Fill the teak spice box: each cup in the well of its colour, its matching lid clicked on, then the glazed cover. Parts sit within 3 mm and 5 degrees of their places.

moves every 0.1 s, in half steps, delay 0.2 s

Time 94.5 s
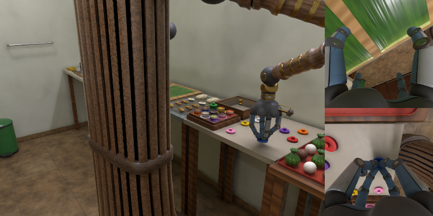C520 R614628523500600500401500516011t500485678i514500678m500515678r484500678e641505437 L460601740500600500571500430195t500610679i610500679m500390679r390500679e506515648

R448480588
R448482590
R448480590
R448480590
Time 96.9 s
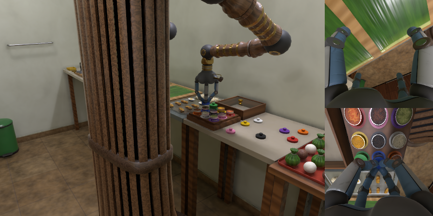C520 R563614615500600500401500516011t500485678i514500678m500515678r484500678e622524531 L460601741500600500571500430195t500610679i610500679m500390679r390500679e506515648

R500528496
R500522498i482500490m498481489
R500520498
R500520496
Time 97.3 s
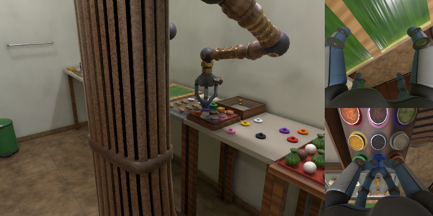C520 R562619615500600500401500516011t500485678i514500678m500515678r484500678e621526531 L460602741500600500571500430195t500610679i610500679m500390679r390500679e506515648

R500518496
R500524496i481500488m500481488
R500526496
hold
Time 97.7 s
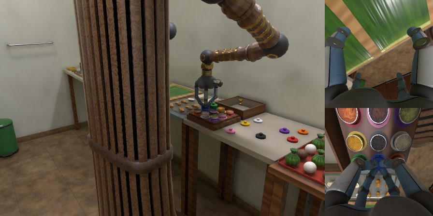C520 R562621615500600500401500516010t500485678i514500678m500515678r484500678e620527531 L460601740500600500571500430195t500610679i610500679m500390679r390500679e506515648

hold
hold
R500514496t500510495i486500492m500485492r515500492
R500504496t500503499i495500498m500495498r505500498
